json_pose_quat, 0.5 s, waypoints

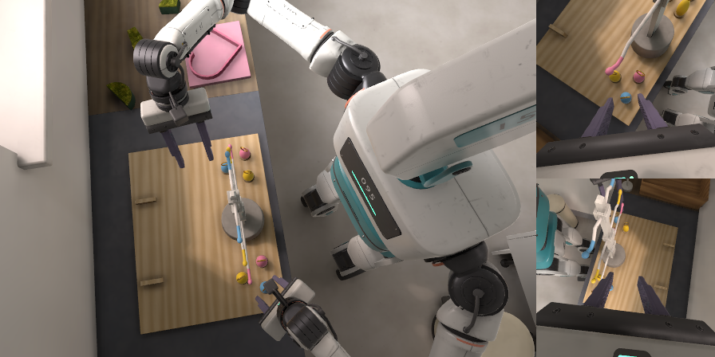R 432 -239 1121, 6 39 -92, 99 -16 0, 56. L 400 100 931, 15 -33 -93, -90 -43 0, 56. Base. Camera 394 74 1915, -11 -24 -96, -91 41 0
{"right": {"position": [0.432, -0.239, 1.121], "rotation": [0.132, -0.744, -0.636, -0.155], "gripper": 0.056}, "left": {"position": [0.400, 0.100, 0.931], "rotation": [0.099, 0.831, -0.526, 0.154], "gripper": 0.056}, "base": [0.000, 0.000, 0.000]}

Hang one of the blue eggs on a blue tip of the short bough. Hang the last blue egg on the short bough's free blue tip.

{"right": {"position": [0.398, -0.296, 0.981], "rotation": [0.153, -0.712, -0.664, -0.166]}, "left": {"position": [0.400, 0.100, 0.930]}}
